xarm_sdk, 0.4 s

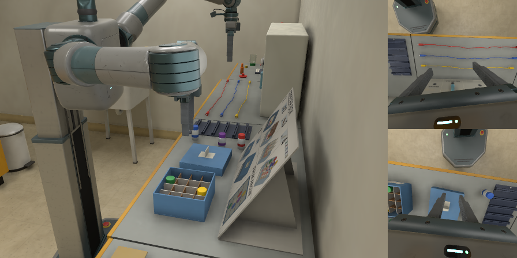R 414 -148 107, 0 -1 -100, 18 98 -1, 42. L 561 448 243, 0 0 -100, 0 100 0, 128. Base. Camera 520 -1123 539, -8 91 -40, 100 8 -1
right.set_servo_cartesian([414.0, -147.6, 107.0, -179.5, 0.2, 169.7])
right.set_gripper_position(279)
left.set_servo_cartesian([560.8, 447.6, 242.6, 180.0, -0.1, -180.0])
left.set_gripper_position(850)
base.move(0.0, 0.0, 0.0)

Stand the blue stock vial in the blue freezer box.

right.set_servo_cartesian([426.9, -23.7, 98.7, -180.0, 0.1, 169.8])
left.set_servo_cartesian([560.6, 448.3, 241.9, 180.0, -0.1, -180.0])
base.move(0.0, -0.1, 0.0)
